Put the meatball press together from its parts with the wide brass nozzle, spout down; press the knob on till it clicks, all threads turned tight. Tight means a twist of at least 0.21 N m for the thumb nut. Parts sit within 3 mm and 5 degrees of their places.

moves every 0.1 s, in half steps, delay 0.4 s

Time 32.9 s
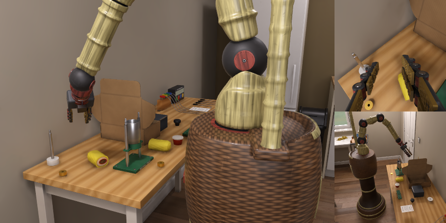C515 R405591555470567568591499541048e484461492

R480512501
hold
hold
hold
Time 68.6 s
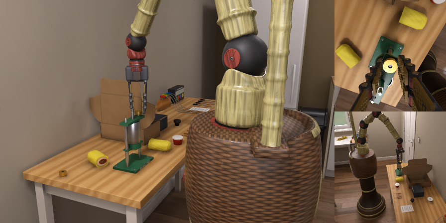C515 R470584572501600499600500506028e514434522

hold
R502496499500500500500
hold
R502496499500508500500
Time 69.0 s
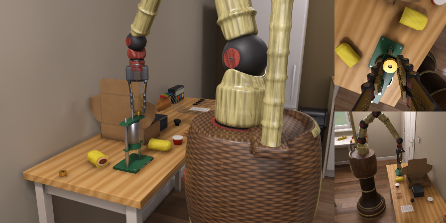C515 R470584572501600499600499506027e514434522

R502496499500550500500
R502496499500594500500
R502496499500616500500
R502496499500620500500
R503496497502620499500
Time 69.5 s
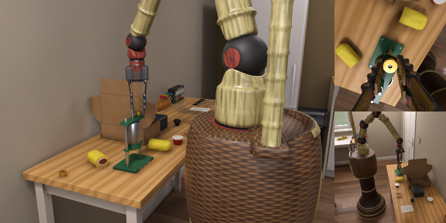C515 R470584572501600499600499499027e514434522

R503496497502620499500
R503496497500620500500
R503496497500620500500
R503496497500620500500
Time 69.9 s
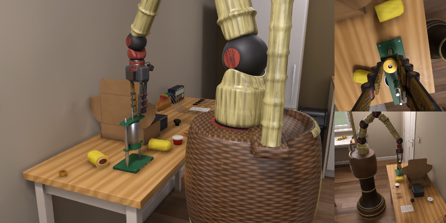C515 R470584572500600499556499417027e514434522

R503496497500622500500
R503496497500622500500
R502496496500620500500
R502496496500620500500
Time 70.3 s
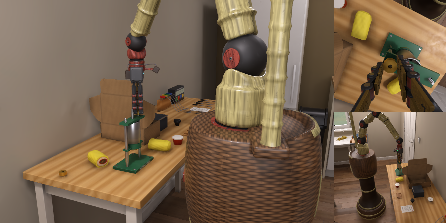C515 R470584572501600499481499402027e514434521

R502496496500620500500
R502496496498620501500
R502496496498620501500
R502498496500622500500
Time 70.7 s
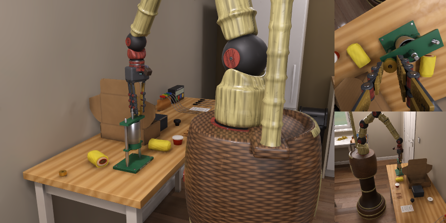C515 R470584572501600499411500454027e514435521

R502498496500622500500
R502498496500620500500
R502498496500620500500
R502498496500620500500
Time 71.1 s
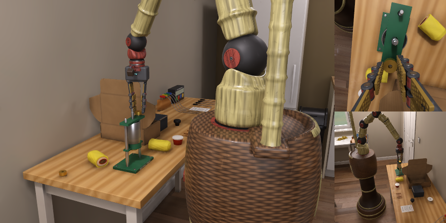C515 R470584572501600499409501540027e514435521

R500498497500620500510
R500498497500620500509
R500498497500612500500
R500496497500572500500
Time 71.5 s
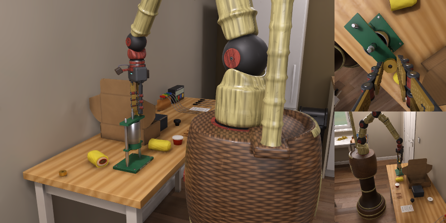C515 R470584572501600499486501599027e514435521

hold
R502496499500504500500
R503496497500492500500
R503496497500450500500
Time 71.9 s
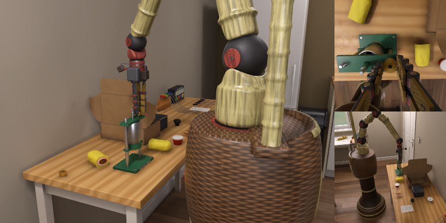C515 R470584572501600499557500582033e514435521

R503496497500404500500
R502496499498384501500
R500496497500380503500
R503498497501380502500
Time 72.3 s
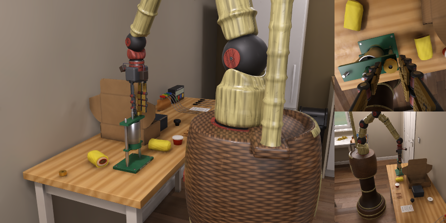C515 R470584572501600499546501589036e514435521

R503498497500378500500
R502496496500378500500
R502496499500380500500
R503496497500380500500
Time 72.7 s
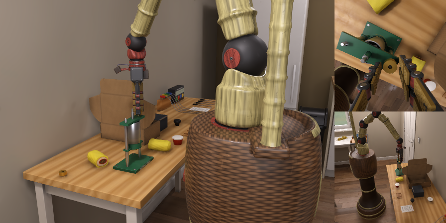C515 R470584572500600499460501592036e515435521

R503498497500380500500
R502498496501380502500
R502496496501380502500
R503496497500380500500
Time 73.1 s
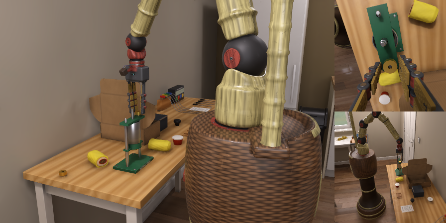C515 R470584572501600499407501536036e514435521

R502496499500380500500
R502496499500380500500
R502496499500380500500
R503496497500378500500
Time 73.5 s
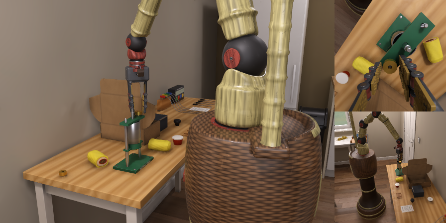C515 R470584572501600499420500440036e515435521

R502498496500378500500
R502496496501380502500
R500496497501380502500
R502496499500380500500
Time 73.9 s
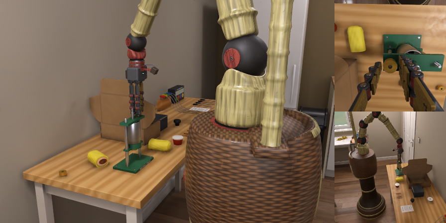C515 R470584572501600499485499401036e515435521

R503498497500380500486
R503498497500380500500
R503496497500388500500
R500496497501430502500
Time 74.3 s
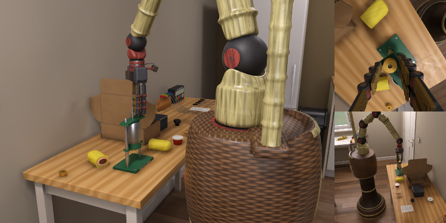C515 R470584572500600499569499427036e515435521

R500496497501474502500
hold
hold
R503496497500500500493
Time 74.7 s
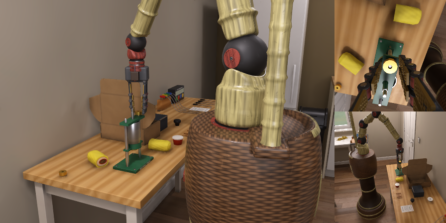C515 R470584572501600499600499502031e515435521

R503496497500500500504
hold
hold
hold
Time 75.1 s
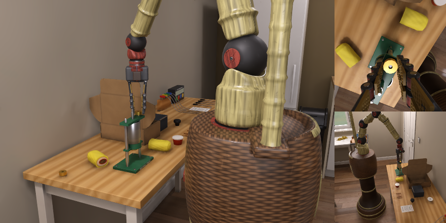C515 R470584572500600499600500507028e515435521

hold
R505496496
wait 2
R505496496500546500500
R505496496500592500500
R505496496499612498500
R505496496499612498500
R505496496500612500500
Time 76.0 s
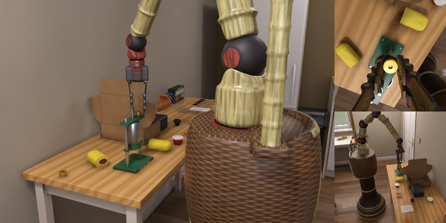C515 R470584572500600499600500503028e515435521

R505496496500612500500
R505496496499614498500
R505496496499614498500
R503496495500612500500
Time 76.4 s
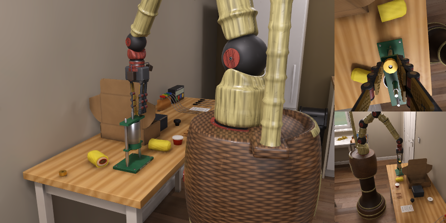C515 R470584572500600499571499430027e515435521

R503496495500612500500
R503496495498612501500
R503496495498612501500
R502496496499614498500
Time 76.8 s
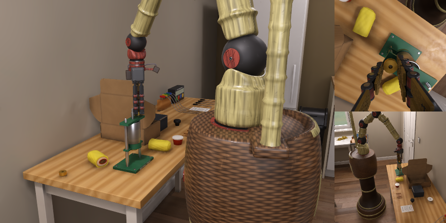C515 R470584572501600499486500401027e515435521

R502496496499614498500
R502496496498612501500
R502496496500612500500
R502496496500612500500
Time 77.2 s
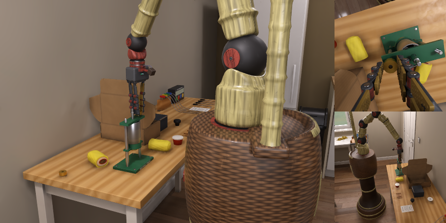C515 R470584572501600499417500444027e515435521

R502496496500612500500
R502496496500612500500
R502496496500612500500
R503496497500612500500
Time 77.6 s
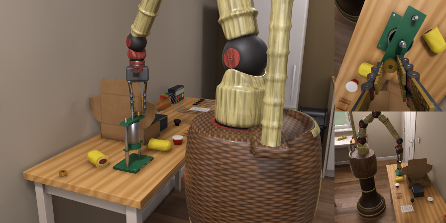C515 R470584572501600499403501524027e515436521

R503496497500612500500
R503496497500612500500
R503496497500610500510
R503496497500610500509
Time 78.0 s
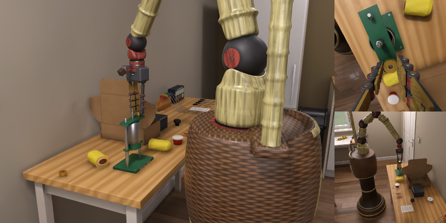C515 R470584572501600499452501588027e515436521

R503496497500604500500
R503496497500566500500
R503496497500524500500
hold
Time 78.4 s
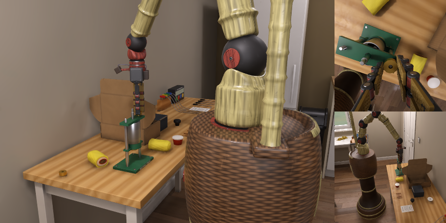C515 R470585572500600499522501597027e515436520

R500498497500490500500
R500498497500450500500
R502496499500406500500
R502496499500384500500
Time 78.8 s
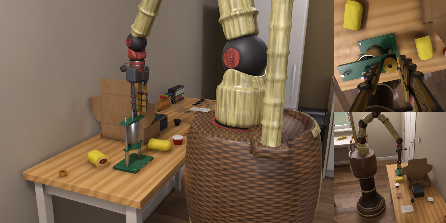C515 R471584572500600499559500581038e515436521

R503496497500380500500
R503496497500378500500
R502496496500378500500
R502496496500380500500
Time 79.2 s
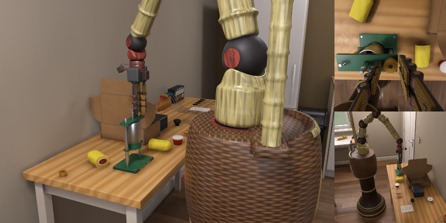C515 R470585572501600499515501599037e515436521

R503496497500380500500
R502498499498380501500
R502498499498380501500
R503496497500380500500
